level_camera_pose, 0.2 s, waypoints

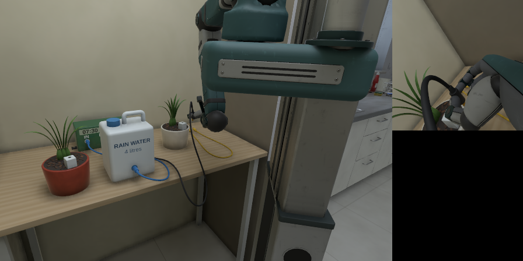R -9 293 966, -75 28 60, 62 1 78, 2, tips 18 34 106, 19 57 109, 7 45 63. Base. Camera 466, 1 35 94, 100 -4 0
R498573492425528560562501578002t500500500i500500500m500500500 B500500500

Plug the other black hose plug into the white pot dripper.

R488575499421531553557506582000t501517492i505478483
